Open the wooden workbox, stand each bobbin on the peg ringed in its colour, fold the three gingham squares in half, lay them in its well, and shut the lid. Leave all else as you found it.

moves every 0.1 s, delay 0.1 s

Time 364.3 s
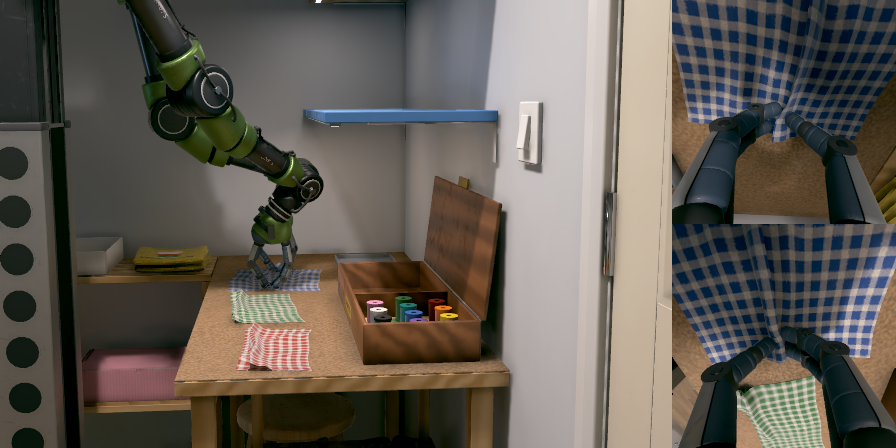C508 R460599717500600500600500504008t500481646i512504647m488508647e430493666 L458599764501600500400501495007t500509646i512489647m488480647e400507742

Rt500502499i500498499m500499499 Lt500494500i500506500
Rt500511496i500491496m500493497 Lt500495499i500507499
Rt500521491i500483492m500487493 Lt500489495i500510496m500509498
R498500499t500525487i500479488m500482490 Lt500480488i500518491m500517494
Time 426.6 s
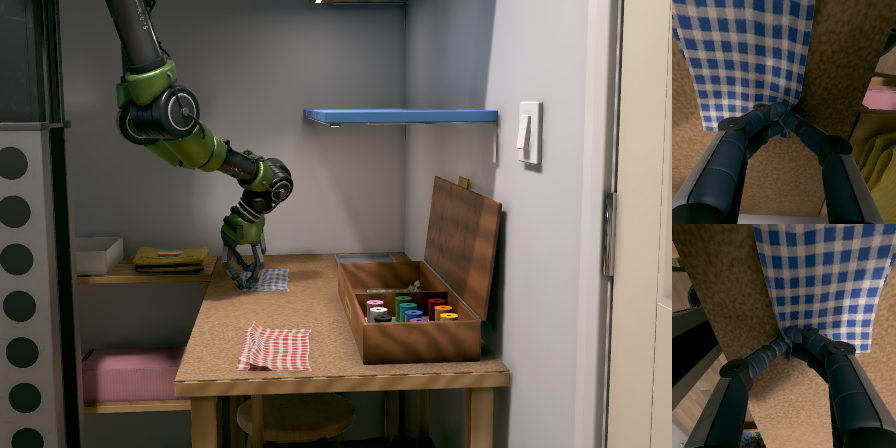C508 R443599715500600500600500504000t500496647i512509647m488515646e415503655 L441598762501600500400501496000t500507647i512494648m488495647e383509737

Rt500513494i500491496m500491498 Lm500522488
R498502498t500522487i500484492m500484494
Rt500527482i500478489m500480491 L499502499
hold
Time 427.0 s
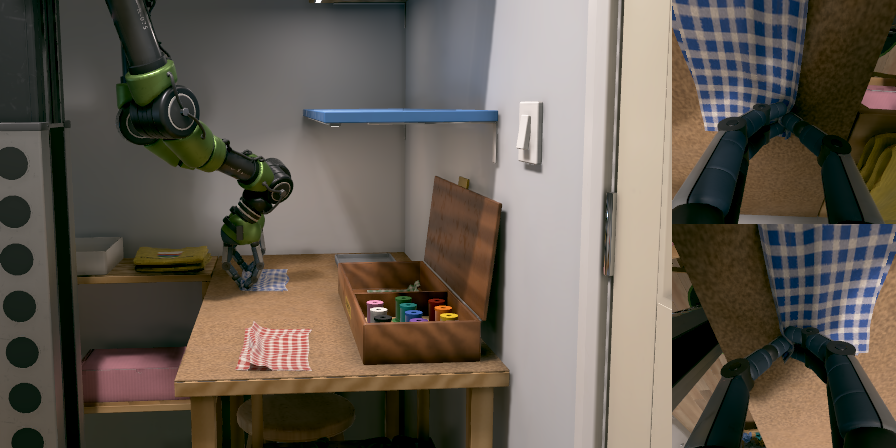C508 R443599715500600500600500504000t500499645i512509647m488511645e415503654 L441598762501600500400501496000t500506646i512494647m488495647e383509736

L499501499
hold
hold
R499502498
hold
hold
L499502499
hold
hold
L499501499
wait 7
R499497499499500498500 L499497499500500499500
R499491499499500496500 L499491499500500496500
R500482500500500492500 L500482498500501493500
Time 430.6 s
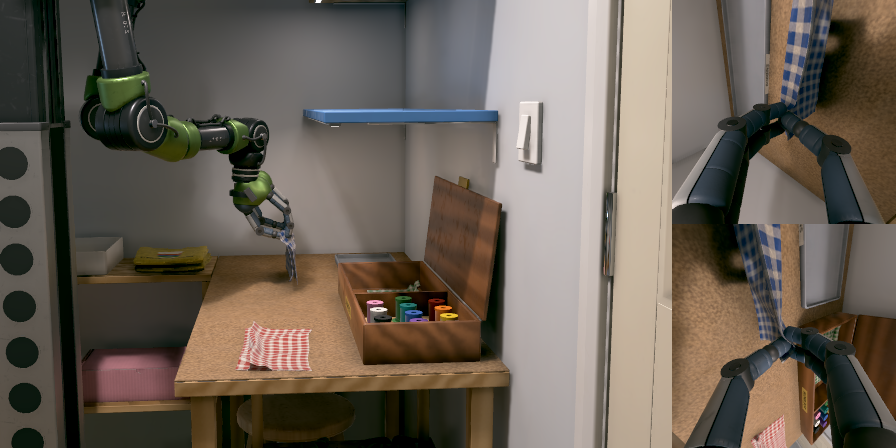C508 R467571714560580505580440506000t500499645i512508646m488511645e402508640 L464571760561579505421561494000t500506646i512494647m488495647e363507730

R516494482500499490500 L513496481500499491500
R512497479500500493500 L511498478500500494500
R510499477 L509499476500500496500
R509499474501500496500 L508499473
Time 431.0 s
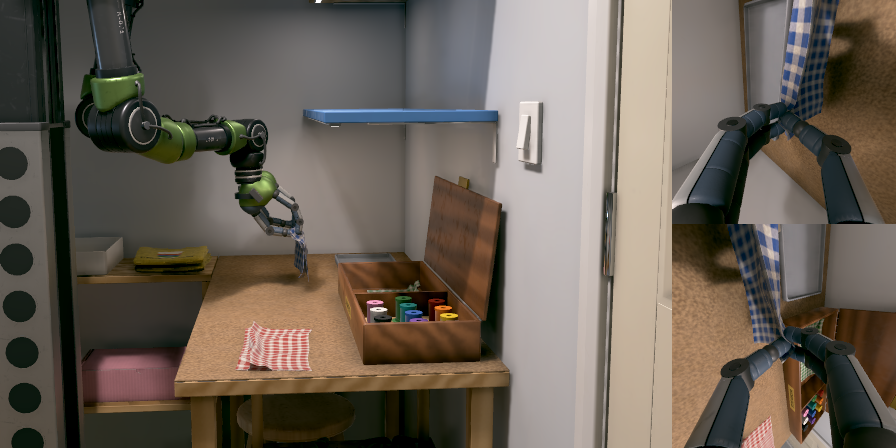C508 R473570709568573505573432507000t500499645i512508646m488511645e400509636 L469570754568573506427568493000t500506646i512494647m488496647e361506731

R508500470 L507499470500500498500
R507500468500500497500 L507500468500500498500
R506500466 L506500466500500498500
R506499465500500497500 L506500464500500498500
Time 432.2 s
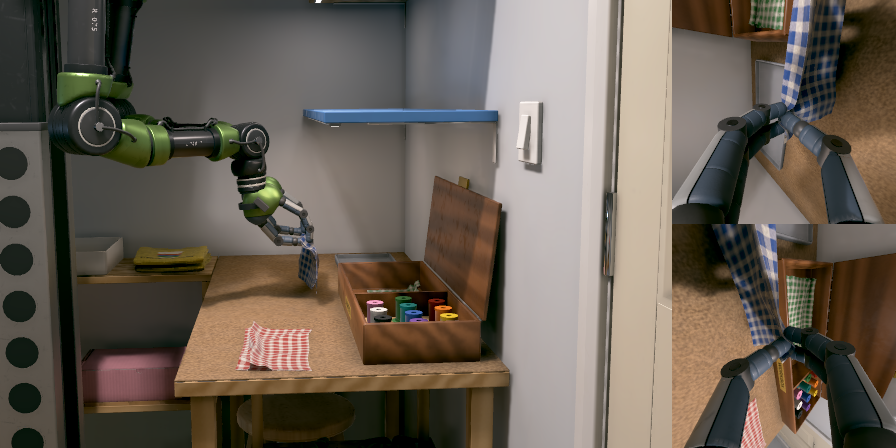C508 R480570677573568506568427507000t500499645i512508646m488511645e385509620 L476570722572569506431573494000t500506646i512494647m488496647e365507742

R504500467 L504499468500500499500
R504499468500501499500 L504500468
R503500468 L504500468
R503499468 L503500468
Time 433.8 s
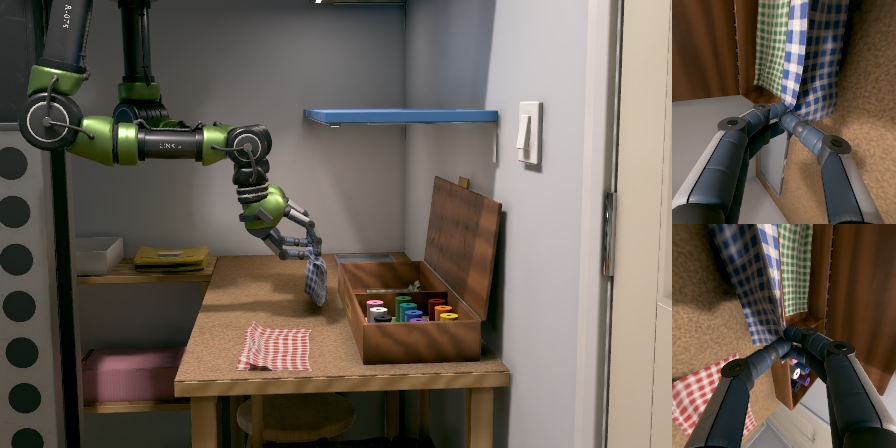C508 R484570641574567506567426506000t500499645i512508646m488511645e371506623 L480570687573568506433574494000t500506646i512494647m488496647e384509738

hold
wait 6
L499499500
Re499505500 Le500505500
Re499510500 Le500510500
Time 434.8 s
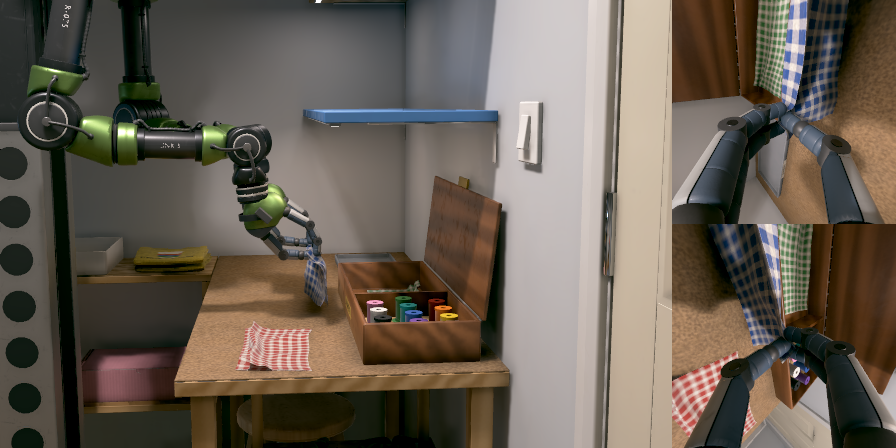C508 R484570641574567506567426506000t500499645i512508646m488511645e371506623 L480570687573568506433574494000t500506646i512494647m488496647e384509738

R499499500e498515500 Le499516501
Re498519500 Le499519501
Re498522500 Le499522501
Re498525500 Le500525500
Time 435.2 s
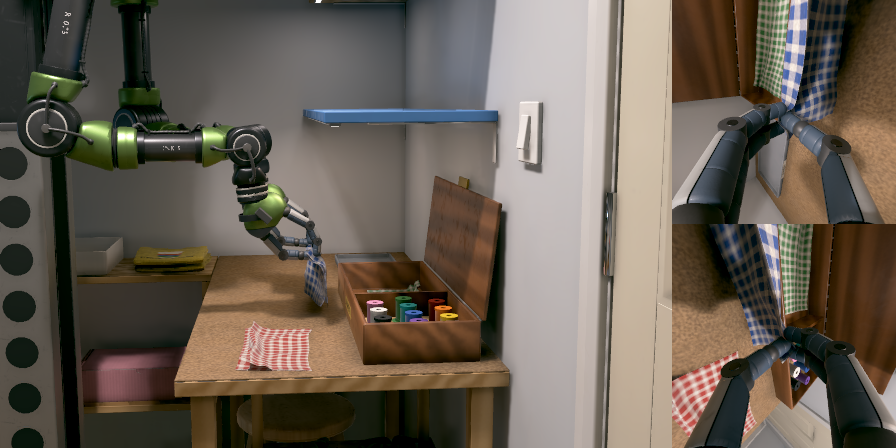C508 R484570641574567506567426506000t500499645i512508646m488511645e371510623 L480570687573568506433574494000t500506646i512494647m488496647e383513738

Re499527500 Le500527500
Re499528500 L500499500e501528500
Re500529500 Le501529499
Re501529500 Le502529499
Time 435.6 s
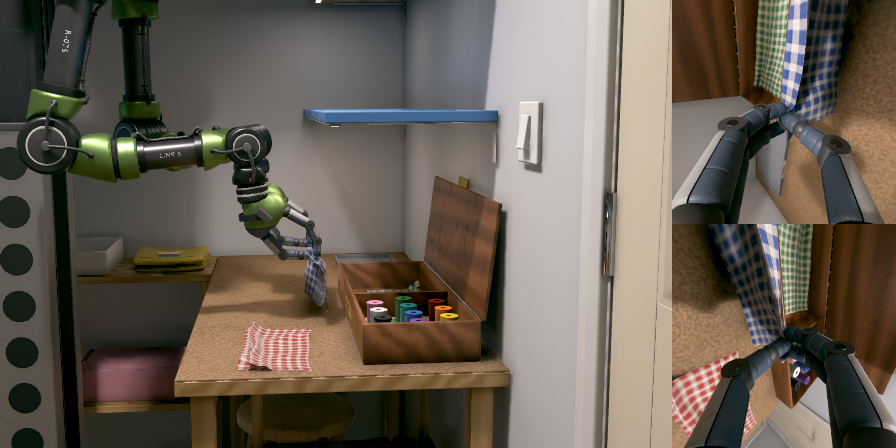C508 R484570641574567506567426506000t500499645i512508646m488511645e370518623 L480570687573568506433574494000t500506646i512494647m488496647e383521738

Re502530500 Le502529498
Re502530500 Le503529498
Re503529500 Le503528498
Re503527501 Le503526497
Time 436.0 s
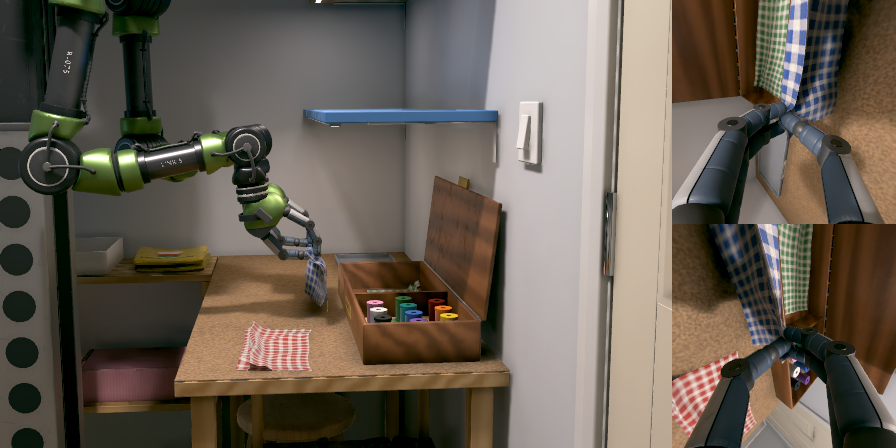C508 R484570641574567506567426506000t500499645i512508646m488511645e370527623 L480570687573568506433574494000t500506646i512494647m488496647e384530738

Re503523501 Le503522498
Re503519501 L499500500e503518498
R499500500e502515500 Le502514498
Re502511500
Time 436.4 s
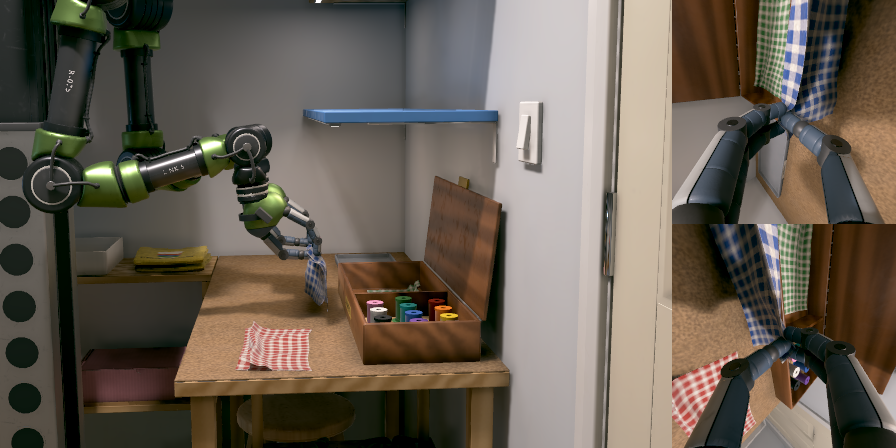C508 R484570641574567506567426506000t500499645i512508646m488511645e372536623 L481570687573568506433574494000t500506646i512494647m488496647e385538737

hold
hold
hold
hold
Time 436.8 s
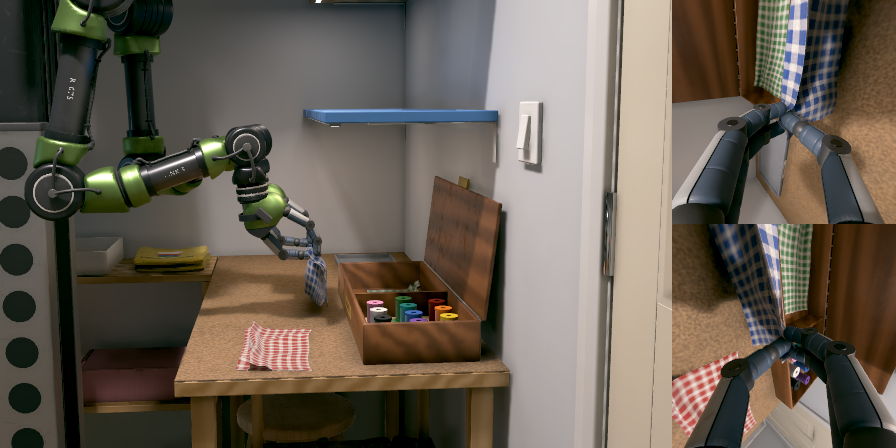C508 R484570641574567506567426506000t500499645i512508646m488511645e372537623 L480570687573568506433574494000t500506646i512494647m488496647e385540736

R503501501 L503500501
R508501502 L507501502500500499500
R514502502 L514502502
R519503503 L519503503
R522504503 L522503503501500499500
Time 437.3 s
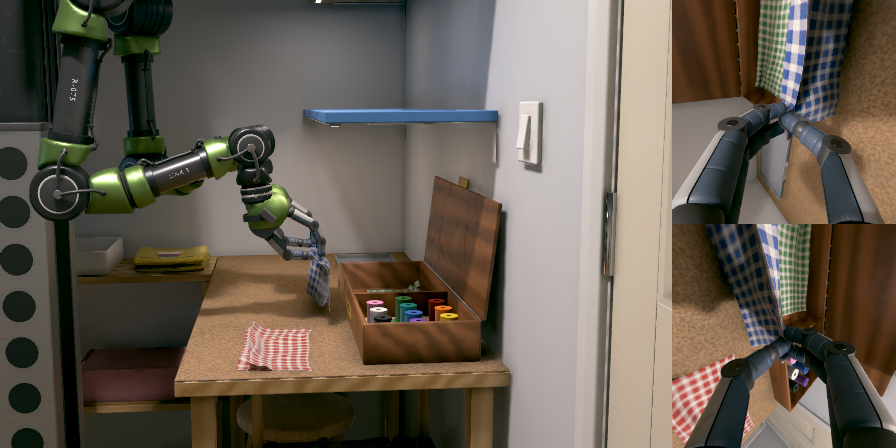C508 R488570641574567506567426506000t500499645i512508646m488511645e376538624 L484571687574567506433574494000t500506646i512494647m488496647e387540735

R523505503 L523504503
R524505503 L523505503
R523505503 L523505503
R523506502500500501500 L523506503500500501500
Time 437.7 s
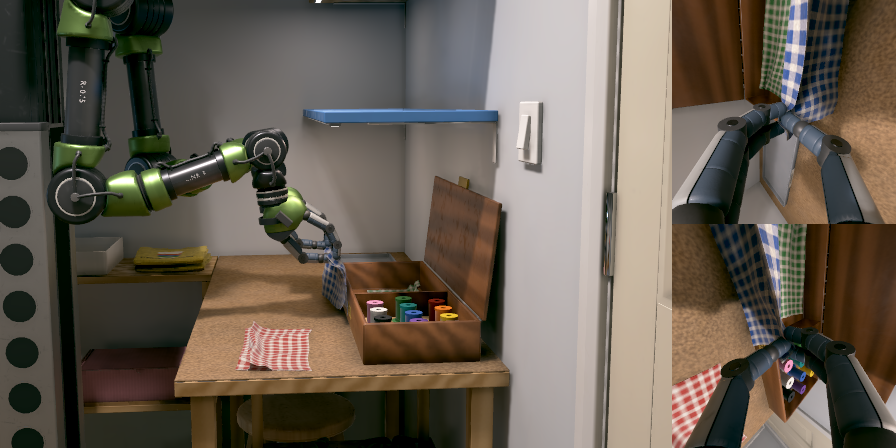C508 R495572642574567506567426506000t500499645i512508646m488511645e383539625 L491572688574567507434575495000t500506646i512494647m488496647e391540733

R522507502500500502500 L522507502500500503500
R522509502500500504500 L522508502500500505500
R522510502500500505500 L522509502499500506500
R523510502500500506500 L522510503499500506500
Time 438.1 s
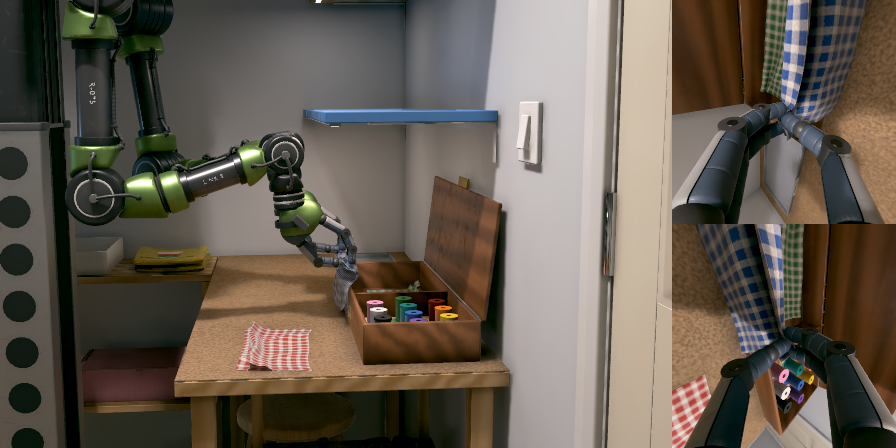C508 R502574643572569506569428506000t500499645i512508646m488511645e389540626 L498574689572569507431572494000t500506646i512494647m488496647e396539730

R522510502500500506500 L522510502499500506500
R522510502500500506500 L522510503500500505500
R522509502500500505500 L522510502500500505500
R522509502499499505500 L522509502500500505500
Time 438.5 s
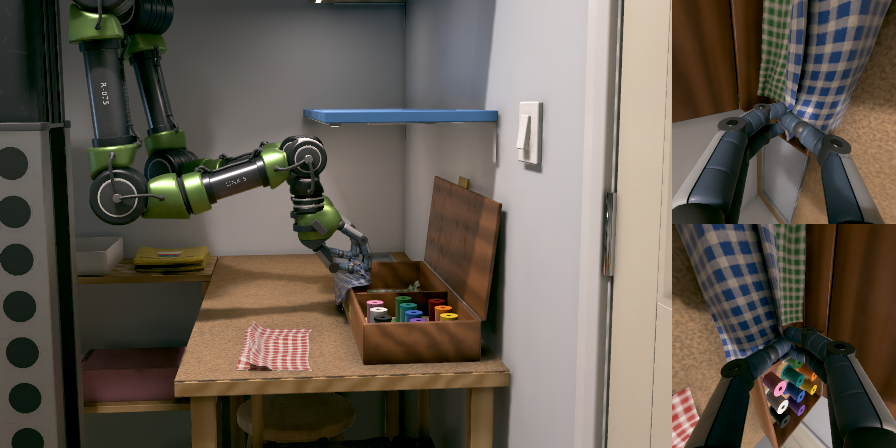C508 R509578643568574506573432506000t500499645i512508646m488511645e399540628 L505578689568573506427568494000t500506646i512494647m488496647e403538727

R523509503499499505500 L522509502499500505500
R523509503499500505500 L522509502499500505500
R523509503500500506500 L523510503499500505500
R522510502500500506500 L522510503499500506500
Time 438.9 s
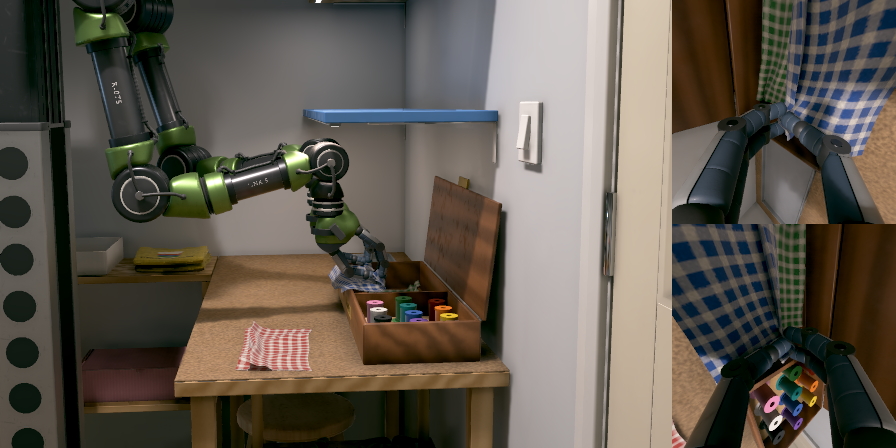C508 R517582644563578506577437507000t500499645i512508646m488511645e411539630 L513581690563578506423563493000t500506646i512494647m488496647e413535724

R521511502500500507500 L521512502500500507500
R519513502499500508500 L520513502500500508500
R519514502499500510500 L519514502499500510500
R518516502499500510500 L518515502499500510500
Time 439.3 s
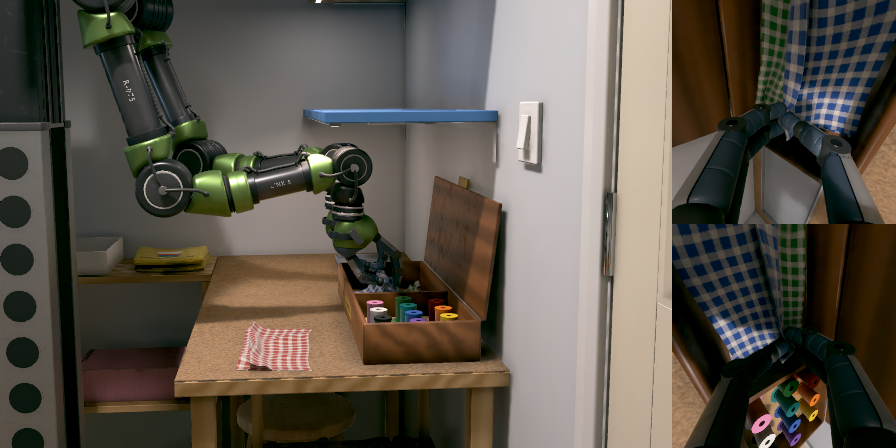C508 R522585645557582505582443507000t500499645i512508646m488511645e418537631 L518585691557582505419558493000t500506646i512494647m488495647e420532722

R517516502499500510500 L516515502499500510500
R514515501499500508500 L513514502499500508500
R510511501 L510511502
R506507501 L506507502
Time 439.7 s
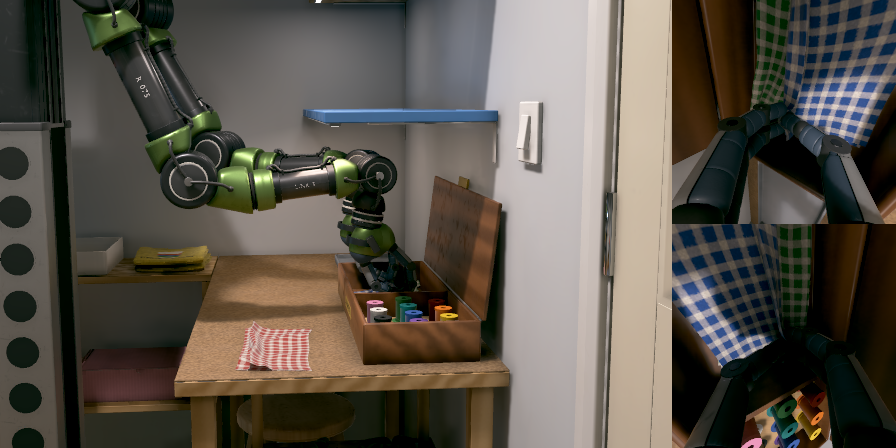C508 R528591645548588504587452508000t500499645i512508646m488511645e431533632 L524591691548587504413548493000t500506646i512494647m488495647e431526720

R502503501500500501500 L502503501500500501500
hold
R499499500
hold
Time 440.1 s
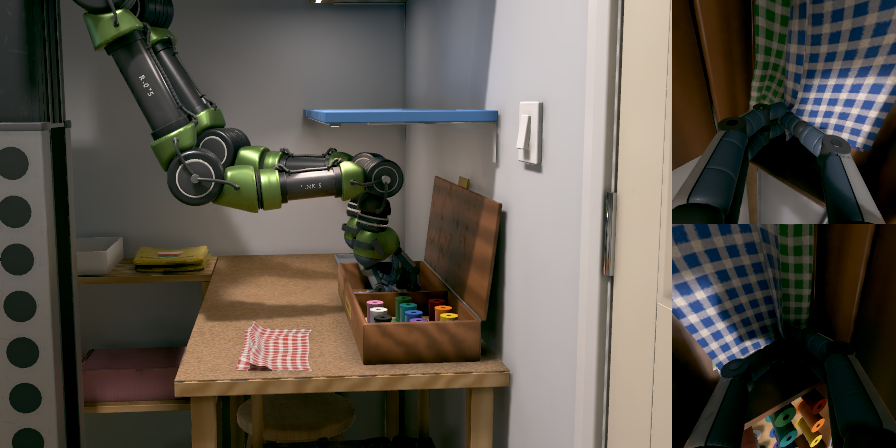C508 R529592645547588504588453508000t500499645i512508646m488511645e432532632 L525592691547588504412548493000t500506646i512494647m488495647e433525720

hold
R500501500t500521486i500481491m500485493 L500502500t500475484i500519489m500519490
R500502501t500507494i500492496m500493497 L500504500500500501500t500489492i500508494m500507495
R500503501t500490499i500503499m500502500 L501504500t500505498i500495498m500494499
R501503501t500484501i500508500m500505501 L501503501t500511500i500490500m500489500
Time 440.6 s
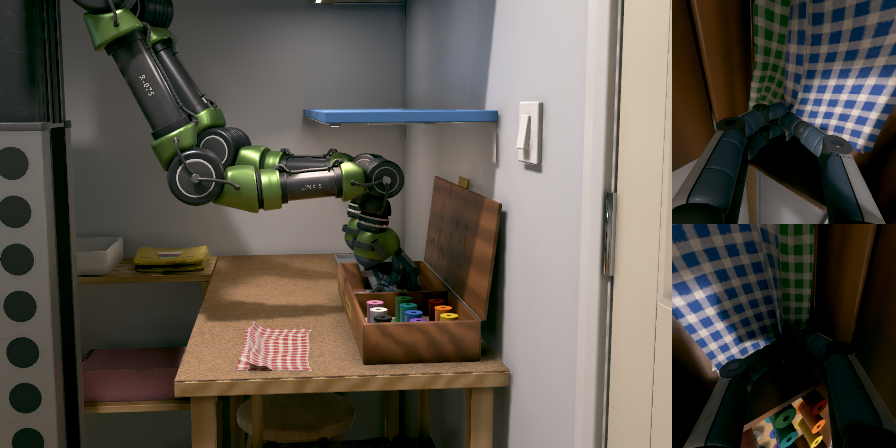C508 R529592645547588504588453508000t500498644i512508646m488510645e432532632 L525592691547588504412547493000t500506645i512494646m488495646e433525720

R502502500500500501500t500484502i500509501m500507502 L502501501499500501500t500513501i500489501m500487501
R503500500500500502500t500490501 L503500501499500502500t500509501i500492501m500491501
R504499501t500497500i500502500m500502500 L504500501t500503500i500497500m500497500
R506499501 L506499501
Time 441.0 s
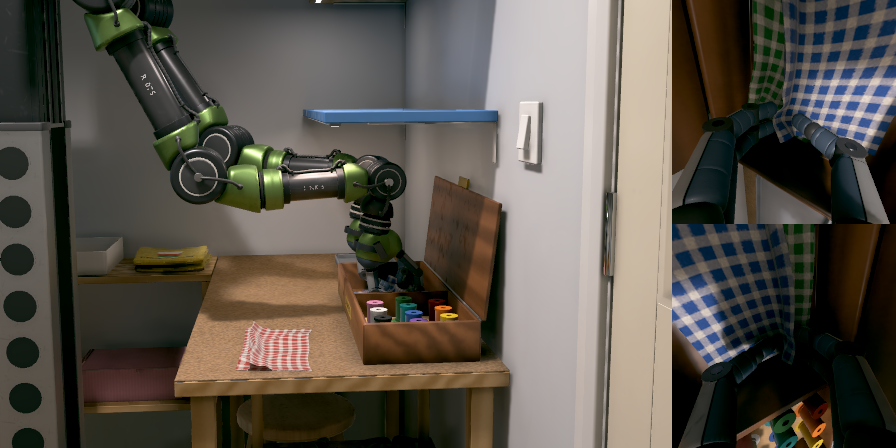C508 R530593645546589504588454508017t500482645i512516646m488516647e434531632 L526593691546589504411546492017t500518645i512484646m488483646e435524719

R507499501499500502500t500501500 L507500501500499501500t500499500m500501500
R509499501 L509499501500499502500
R510498501 L510499501
R510499501500500501500 L510499502500500501500
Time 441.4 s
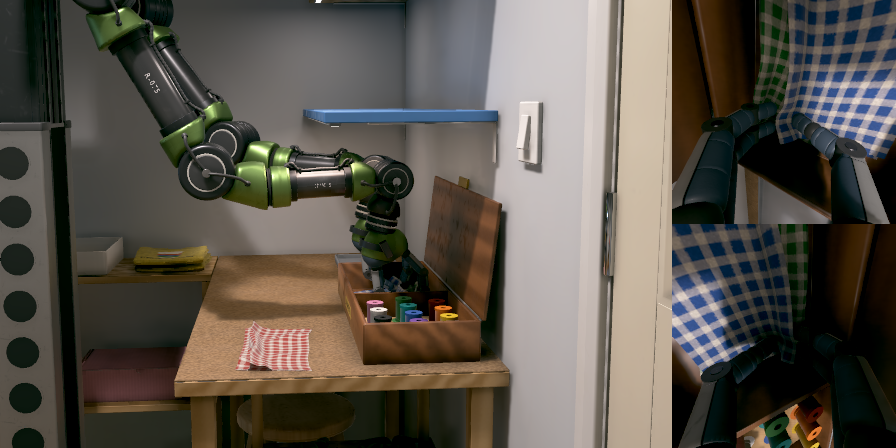C508 R533593645544590504589456508016t500483645i512516646m488516646e438529633 L529593691544590504411544492016t500517645i512484646m488484646e439520718

R510499501 L510498502
R509498501 L508498502
R507497501 L507497501
R505495501 L505496501
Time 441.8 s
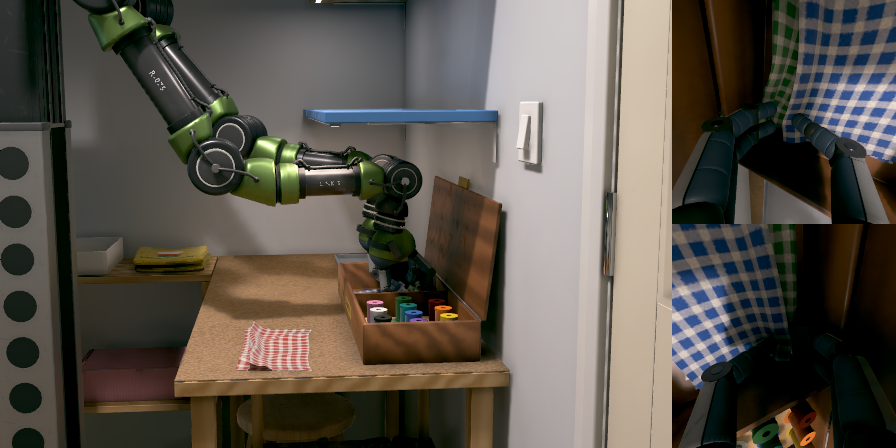C508 R536593646544590504590456508016t500483645i512516646m488516646e442527633 L532593692544590504410544492016t500517645i512484646m488484646e443517718

R503493501500500497500 L503493500500500497500
R499489501500500494500 L500489500500500494500
R496485500501500490500 L497485500501500490500
R494482500501500487500 L493482500501500487500
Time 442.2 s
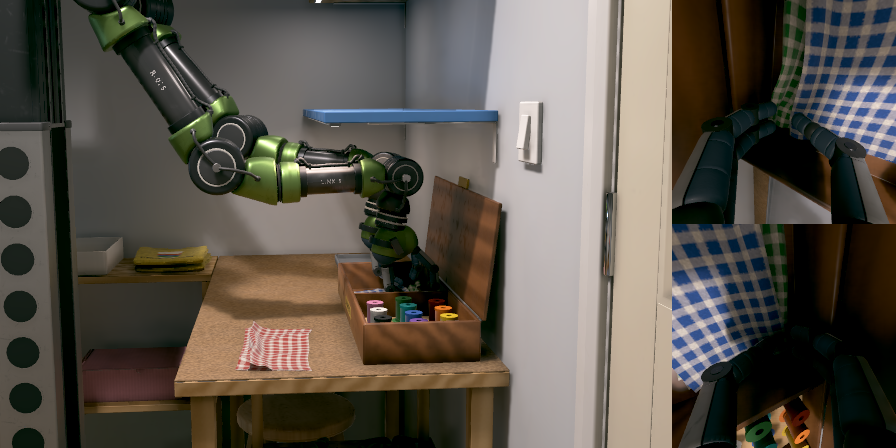C508 R537591646546588504588453508016t500483645i512516646m488516646e441527633 L533591692546588504412547492016t500517645i512484646m488484646e442518718

R491480500501500485500 L491480500502500484500
R489479500501500484500 L488479500501500484500
R486480500501500483500 L486480499501500483500
R485483499502500484500 L485483499501500484500
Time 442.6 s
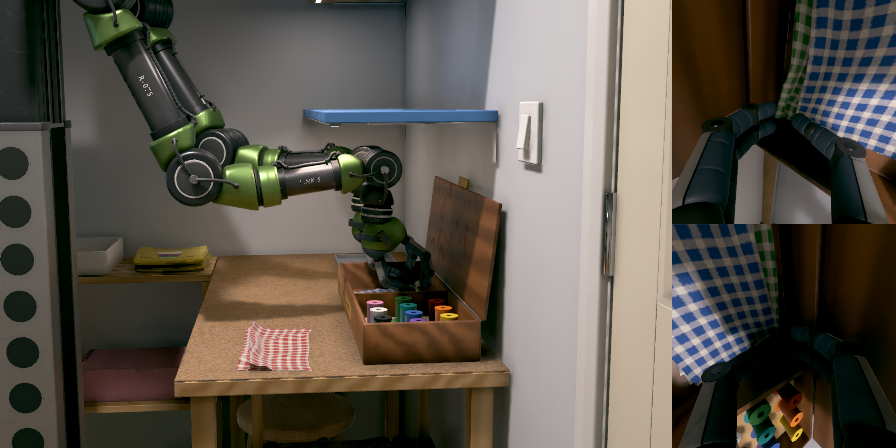C508 R534584646561579505579439507016t500483645i512516646m488516646e428533632 L530584692561579505422562493016t500517645i512484646m488484646e429527720

R487488499501500488500 L487488500501500488500
hold
hold
hold
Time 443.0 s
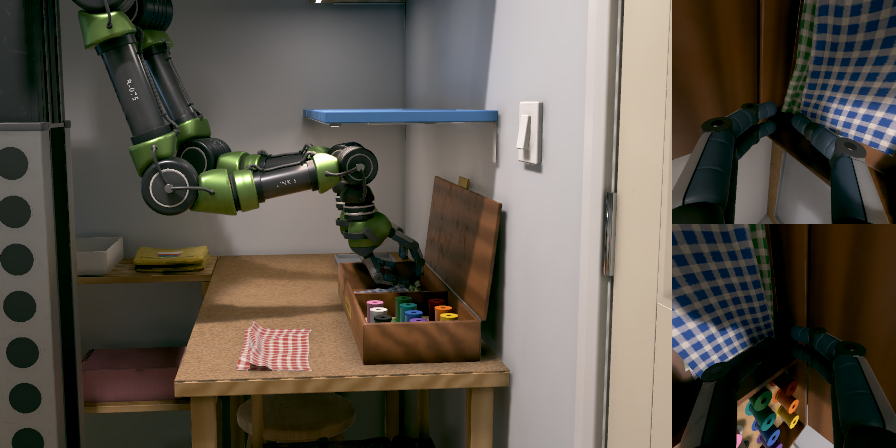C508 R532581645569572506572431507016t500483645i512516646m488516646e421536631 L528581691569572506428569493016t500517645i512484646m488484646e422531722

hold
hold
hold
hold
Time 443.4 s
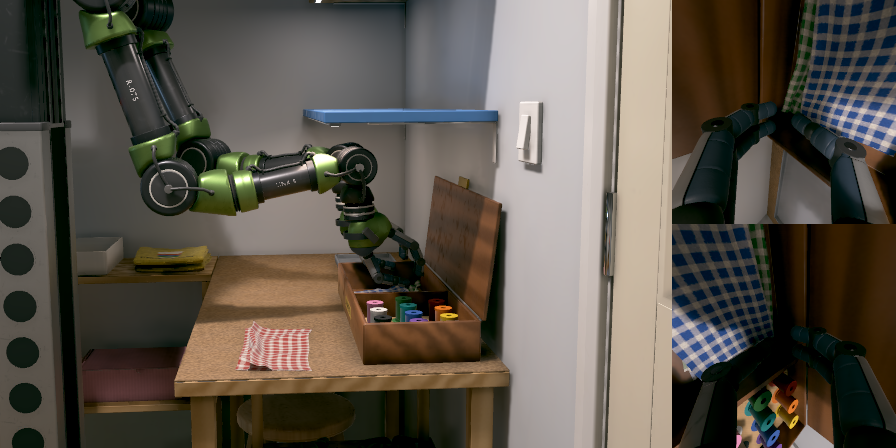C508 R532581645569572506572431507016t500483645i512516646m488516646e420536631 L528581691569572506428569493016t500517645i512484646m488484646e421531722

R498499501
L498499501
hold
R499498501
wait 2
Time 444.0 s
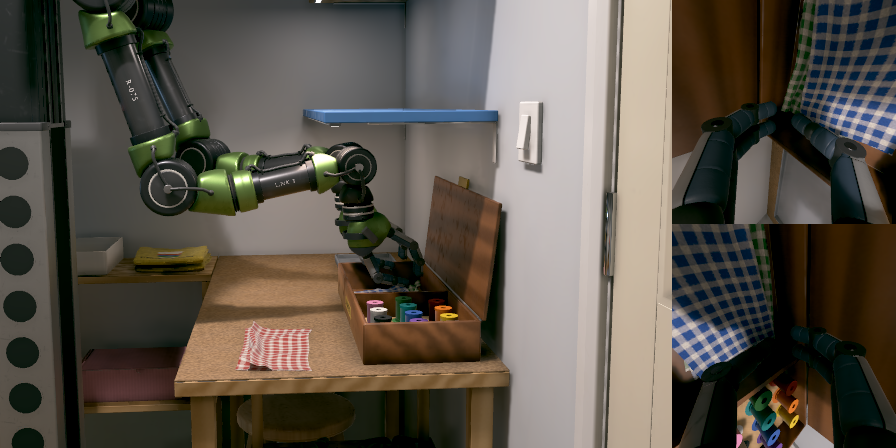C508 R531581645569572506572431507016t500483645i512516646m488516646e420536631 L527581692569572506428569493016t500517645i512484646m488484646e421531722

hold
hold
R491495500500500497500t500496500i500504500m500504500 L492494500501500497500t500504500i500496500m500496500
R482490499501500493500 L483489499501500494500
R468485498501500489500 L469484498501500490500
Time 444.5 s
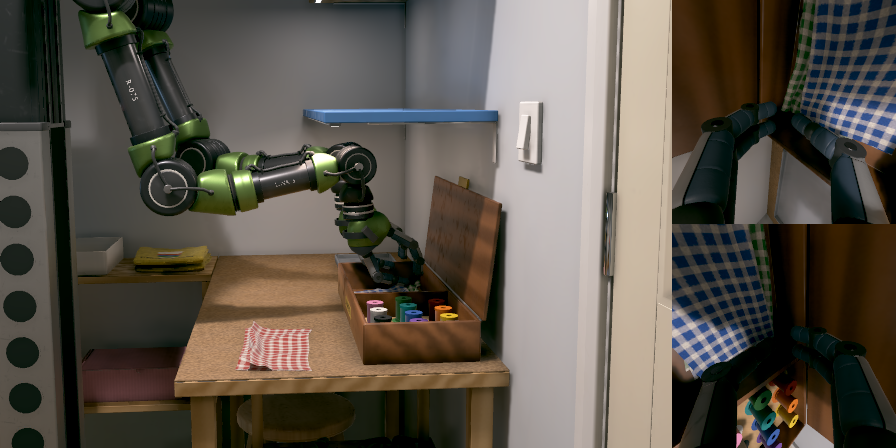C508 R531581645570571506571430507019t500481645i512517646m488518646e417537631 L527581692570571506429570494019t500519645i512482646m488482646e419532723

R457482497501500487500 L457481497501500487500
R449482496501500490500 L449482495
R446484494 L446484494
R446487489500500499500 L447487490500500499500
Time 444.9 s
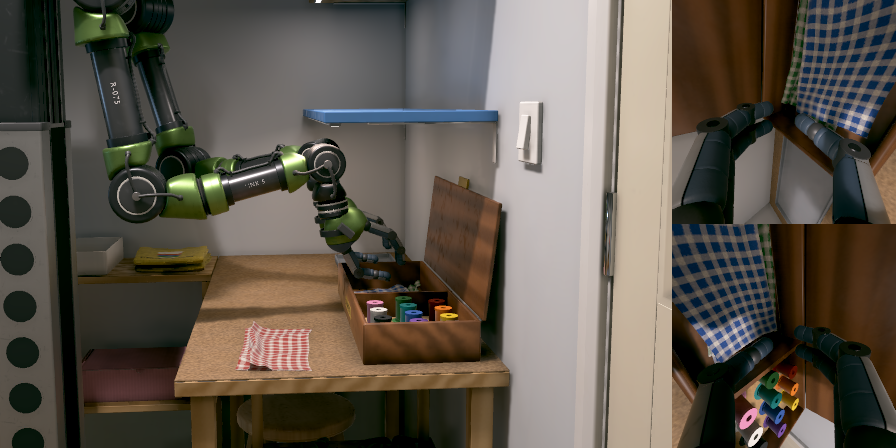C508 R518575644578563507563422506023t500479645i512520646m488520646e399540628 L514575690577563507437578494024t500521645i512480646m488480646e404537727

R449490483500500502500 L449490485500500502500
R452492475500500504500 L452492476500500504500
R454493468500500505500 L454493469500500505500
R455496463499500507500 L455495464500500507500
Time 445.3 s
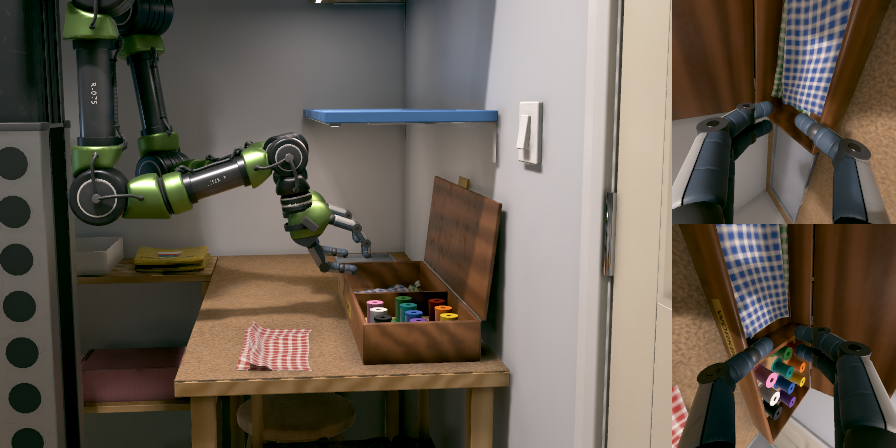C508 R505573640577563507563423506024t500479645i512520646m488520646e389540626 L501572686577564507437577494024t500521645i512480646m488480646e397539729

R457498462499500508500 L456498462499500508500
R458501461499500509500 L458501462499500509500
R460504461499500510500 L459504462499500510500
R460508460499501510500 L461507461499500510500
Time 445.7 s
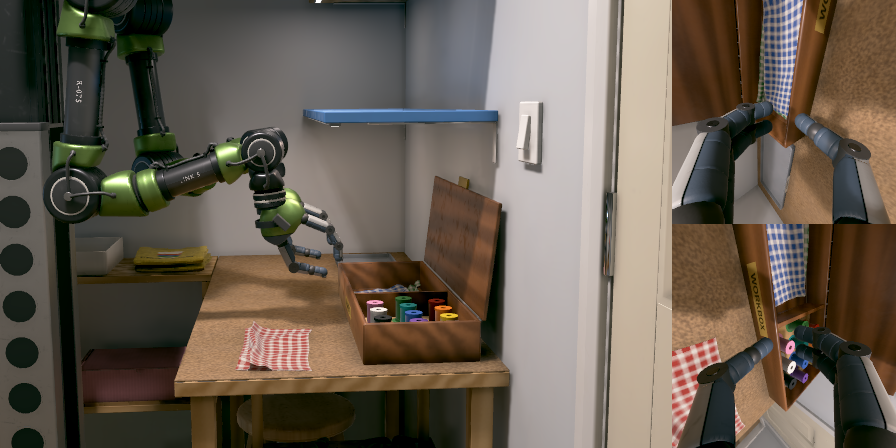C508 R490572627571570507570429506024t500479645i512520646m488520646e377538628 L486572673571570507430571494024t500521645i512480646m488480646e396539727

R462510461499501510500 L462510461499501510500
R467510465499501508500 L467510465499501509500
R474509472499500507500 L474509472499501507500
R483506482 L483506482
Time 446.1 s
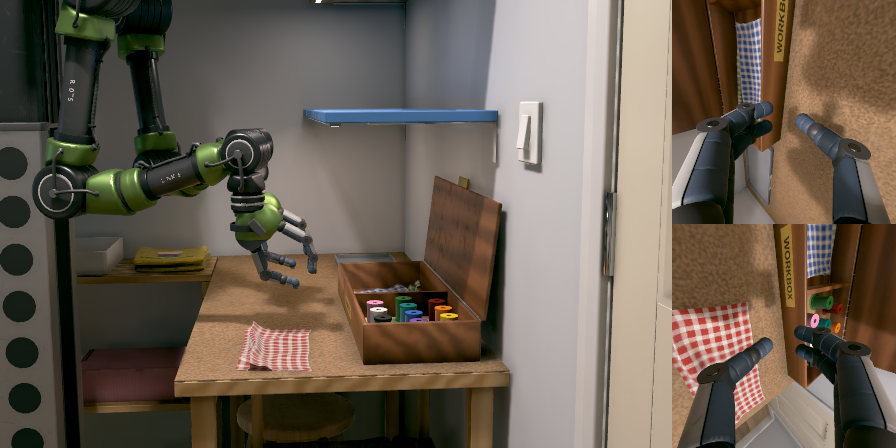C508 R480575616564576506576435506024t500479645i512520646m488520646e374538631 L476575663564576506424565494024t500521645i512480646m488480646e397538724

L491504491500500503500
L496501497
hold
hold
